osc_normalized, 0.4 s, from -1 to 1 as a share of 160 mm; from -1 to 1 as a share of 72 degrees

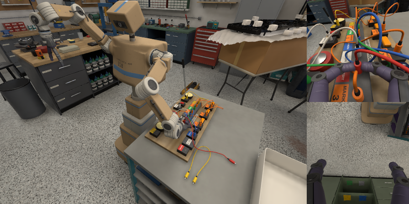R 429 -290 1225, 2 0 -100, 0 100 0, 126, tips 0 -74 146, 0 74 147. L 86 503 893, -90 -7 -42, -4 100 -8, 7, tips 0 12 130, 0 -11 130. Base. Camera 744 729 1551, -64 -48 -60, -60 80 0

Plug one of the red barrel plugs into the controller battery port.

[0.000, 0.000, 0.000, 0.000, 0.000, 0.000, -1.00, 0.000, 0.000, 0.000, 0.000, 0.000, 0.000, -0.004, -0.004, -0.005, 0.000, 0.000, 0.000, 0.62, 0.000, 0.191, 0.099, 0.000, -0.253, 0.148, 0.000, 0.000, 0.000]
